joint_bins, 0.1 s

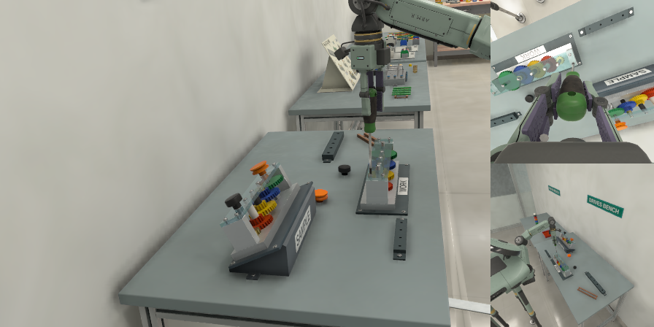R joints -68 122 68 85 58 111 8, 668 133 275, 0 0 -100, 61 79 0, 33. Torso joints 603. Base. Camera 915 1337 568, 5 -95 -32, -99 -2 -11

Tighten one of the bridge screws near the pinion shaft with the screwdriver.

128 129 129 128 127 127 84 1 128 128 128 128
